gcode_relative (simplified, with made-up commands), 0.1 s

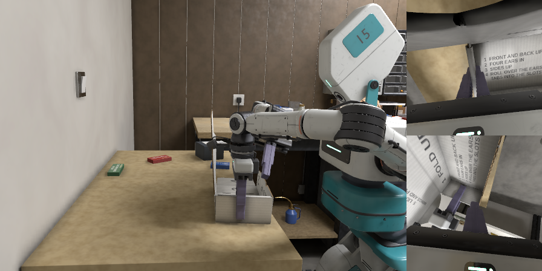R 391 73 116, 28 73 -62, -95 13 -27, 0. L 482 167 29, 0 0 -100, -9 -100 0, 9. Base. Camera 636 1008 404, -5 -98 -18, -100 5 2

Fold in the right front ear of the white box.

T1 G91 G1 X-8.6 Y-21.5 Z-0.8 A-3.4 B-3.0 C6.2 S0.0
T2 G91 G1 X0.0 Y0.0 Z0.0 A0.0 B0.0 C0.0 S0.0
